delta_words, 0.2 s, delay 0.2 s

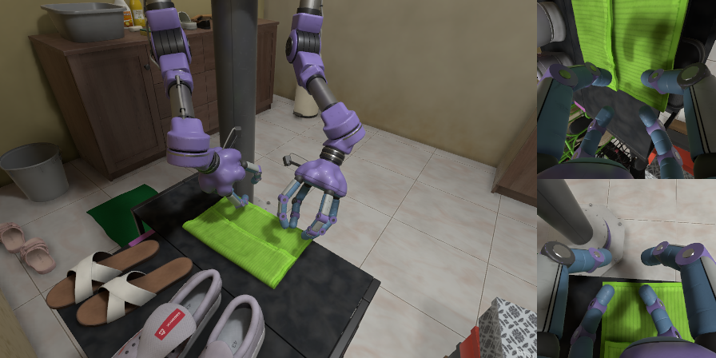R -56 518 656, 37 77 53, 27 46 -85, 60, tips 0 -40 179, 40 0 179, 0 40 179, -40 0 179. L 105 519 493, -37 77 -52, -27 45 85, 60, tips 0 40 179, 40 0 179, 0 -40 178, -39 0 179. Camera 572, 3 60 80, 100 -5 0

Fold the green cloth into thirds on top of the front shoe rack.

R down 5 away 1 tipaway 0t500500500i501501500m500500500r500500500 L down 3 open 1t500500499i500500500m500500500r499500500
